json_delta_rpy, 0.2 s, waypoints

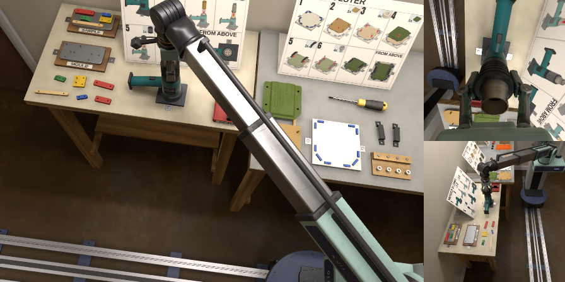R 703 -609 956, 1 0 -100, 21 -98 0, 58. Base. Camera 566 11 1860, -2 -40 -92, -99 -12 7

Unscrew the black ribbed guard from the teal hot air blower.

{"arm": {"position": {"x": 0.0, "y": 0.3, "z": -1.2}, "rotation": {"roll": 0.0, "pitch": 0.0, "yaw": 41.0}, "grip": 0.50}, "base": {"forward": -0.1, "left": 0.0, "turn_left": 0.0}}
